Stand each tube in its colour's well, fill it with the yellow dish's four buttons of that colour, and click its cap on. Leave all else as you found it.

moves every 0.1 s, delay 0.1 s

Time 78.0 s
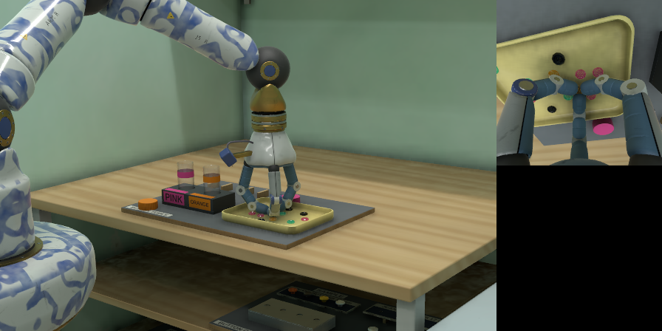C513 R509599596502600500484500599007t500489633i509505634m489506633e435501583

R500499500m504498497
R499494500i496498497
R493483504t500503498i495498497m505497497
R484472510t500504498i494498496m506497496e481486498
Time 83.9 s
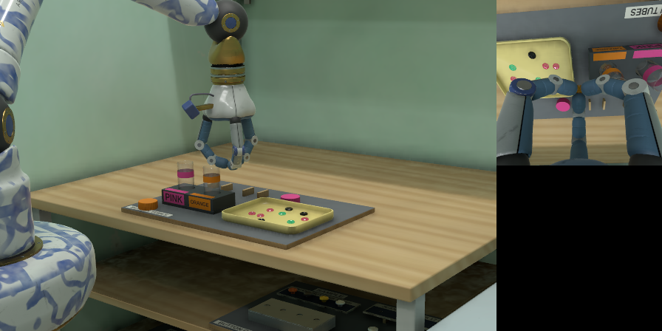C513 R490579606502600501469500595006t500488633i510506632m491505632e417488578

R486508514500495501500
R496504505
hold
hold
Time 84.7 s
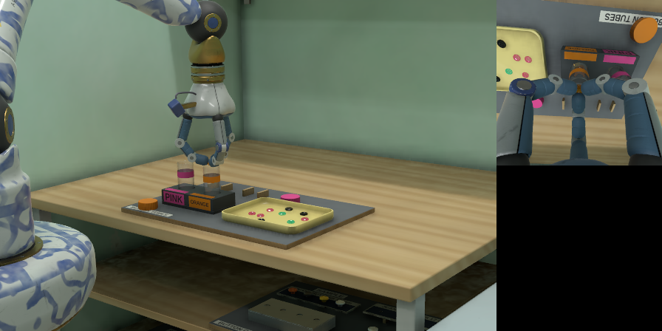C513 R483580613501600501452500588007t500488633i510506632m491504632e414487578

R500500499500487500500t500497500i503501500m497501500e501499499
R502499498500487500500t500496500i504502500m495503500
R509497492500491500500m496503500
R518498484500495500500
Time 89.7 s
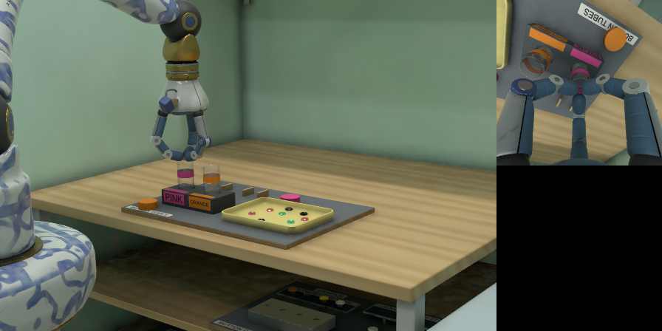C513 R470580623500600500428500569007t500489632i511506632m489506632e409487577

R502497498t500495500i503502500
R513494488500499500500t500496500
R526492477500498500500e513494494
R540498466500497500500e521496495
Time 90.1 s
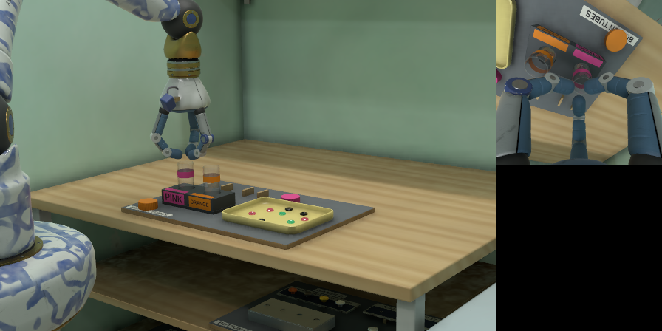C513 R472578621500600500427500569016t500484632i514508632m486508632e410486576

R547509461500496500500i501501500e529500497
R547523460500496500500e534507501
R542534463500497500500e534513504
R533536472500498499500e530515506
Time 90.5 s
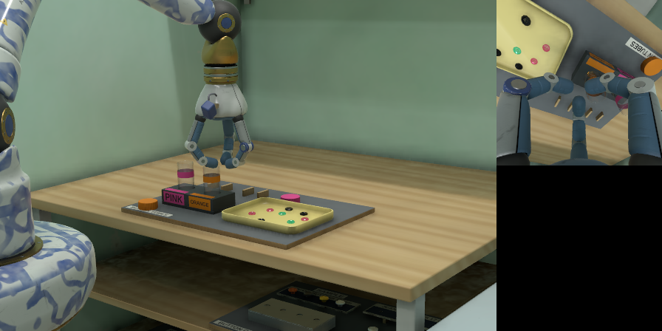C513 R490582605500600500424500565017t500483632i515508632m485508632e422486575

R522530481500498499500e522513505
R511518489
R504507496
hold
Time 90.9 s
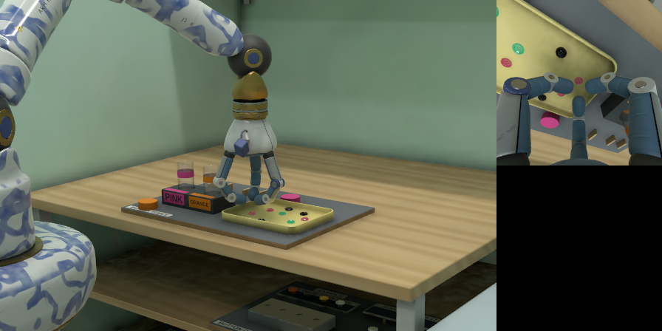C513 R501594596500600500422500563018t500483632i515509632m485508632e432491577

hold
hold
hold
R500506500
R500512500
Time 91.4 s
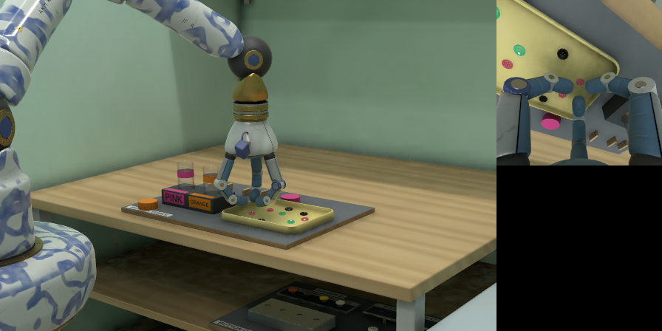C513 R501595596501600500422500563018t500483632i515509632m485508632e432491577

R500512500
R499507500
R499503500
hold
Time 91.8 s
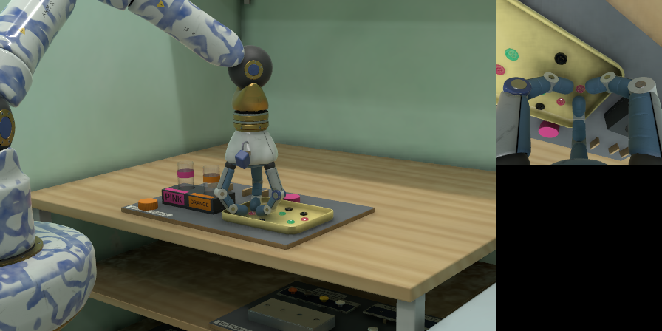C513 R501599596501600500422500563018t500483632i515509632m485508632e433493578

hold
hold
R500500500t500505500i496498500m504498500
R501501500
Rt500505500i496498500
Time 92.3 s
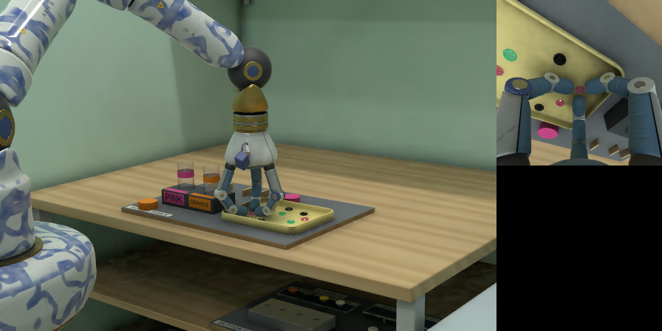C513 R501599596501600500422500563014t500486633i513508632m487507632e433493578

Rt500504500i496498500m504498500
Rt500504500i496498500m504498500
Rt500504500i498499500m502499500
Rt500500499i498499498m502499498
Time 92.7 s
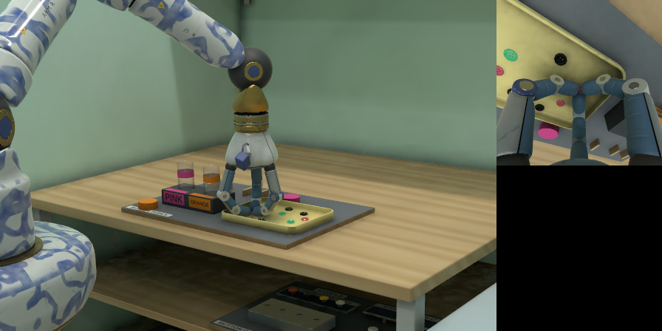C513 R501599596501600500422500563006t500491633i510506633m490506633e433493578

R499499500t500502497i495497496m505498496
R499494501m505497496
R494483505500503500500
R488472510500506500500t500504498i494497496m506497496e482489497
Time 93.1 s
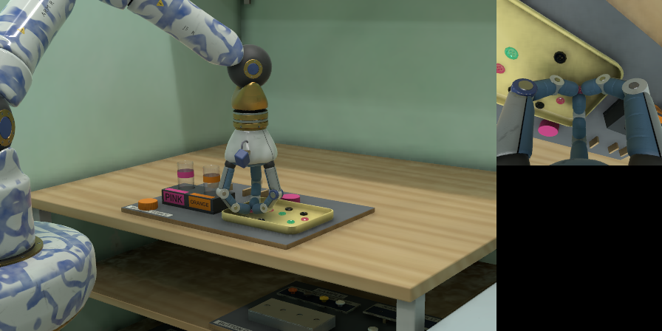C513 R500597597501600500422500563006t500490632i510506632m490506632e433493578

R480463517500509500500e474486496
R474460523500511500500t500505497i493496495m507496495e470486495
R467465528500514500500e469490497
R463474532499516501500e469495501
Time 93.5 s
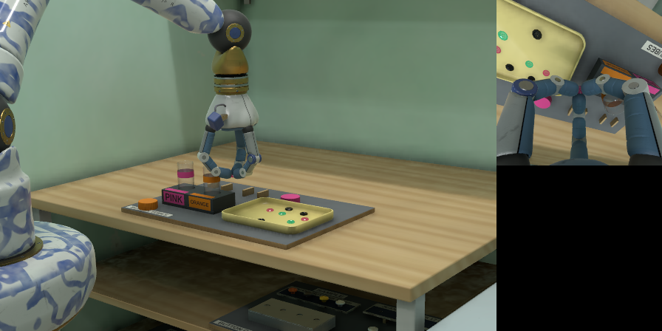C513 R489580606501600501434500576006t500490632i510506632m490505632e419486576

R460488534499518501500e471502505
R461500534500518501500e473507508
R467507529500515500500
R476509520500510500500
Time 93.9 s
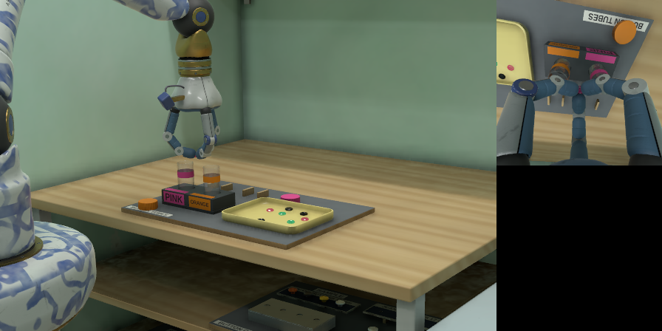C513 R475578619501600500453500588006t500490632i510506632m490505632e410487578

R487507511500505501500
hold
hold
R501500499501500500500
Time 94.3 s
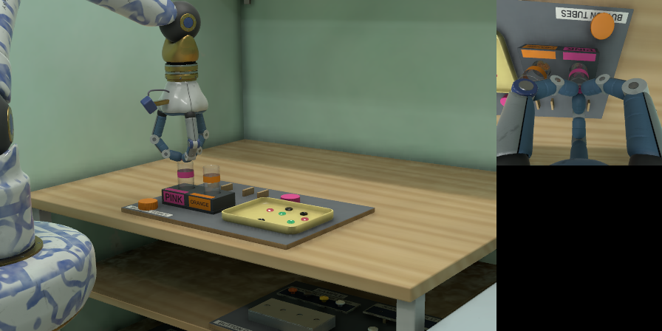C513 R470580623501600500459500591006t500490632i510506632m490505632e406489580

hold
hold
R500499500500506500500t500503497i494498496m506497496
R500499500500511500500t500501499i498499499m502499499
